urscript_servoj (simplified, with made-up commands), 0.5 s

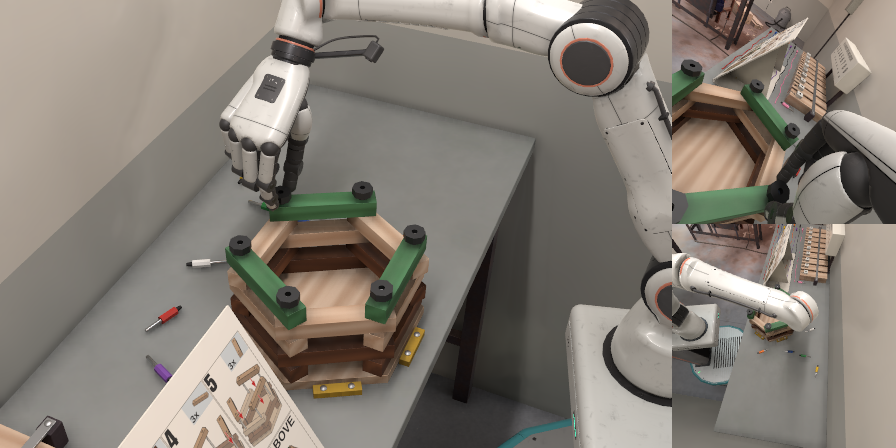R joints 22 27 73 7 99 -126, 653 -90 180, -1 0 -100, 37 93 0, 12, tips 21 42 177, 22 90 179, 9 62 105, -14 58 93, -30 56 85. Torso joints 405. Base. Camera 424 879 969, 11 -75 -65, -99 -15 0
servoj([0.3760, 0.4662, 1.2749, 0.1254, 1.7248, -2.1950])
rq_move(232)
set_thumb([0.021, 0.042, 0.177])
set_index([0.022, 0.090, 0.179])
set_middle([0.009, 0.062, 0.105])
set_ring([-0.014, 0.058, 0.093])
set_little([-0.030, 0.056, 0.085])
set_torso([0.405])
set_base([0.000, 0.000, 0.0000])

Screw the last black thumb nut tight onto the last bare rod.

servoj([0.3383, 0.1889, 1.6551, 0.3034, 1.0590, -1.3788])
rq_move(255)
set_thumb([0.025, 0.073, 0.166])
set_index([0.027, 0.058, 0.167])
set_middle([0.009, 0.062, 0.097])
set_ring([-0.014, 0.057, 0.086])
set_little([-0.029, 0.057, 0.078])
set_base([0.000, 0.000, 0.0003])
